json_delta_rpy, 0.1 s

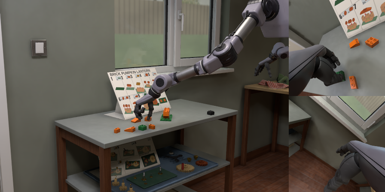R 364 -430 198, 0 0 -100, 100 0 0, 96, tips 15 -12 123, 26 105 124, 5 106 125, -16 106 122, -40 102 103. L 368 703 61, 0 0 -100, -90 -44 0, 26, tips 15 -26 124, 22 -68 125, 5 -67 125, -11 -40 66, -27 -38 60. Base. Camera -877 1752 477, 75 -63 -18, -64 -77 0

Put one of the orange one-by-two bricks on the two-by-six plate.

{"base": {"forward": 5.2, "left": 24.0, "turn_left": 0.0}}
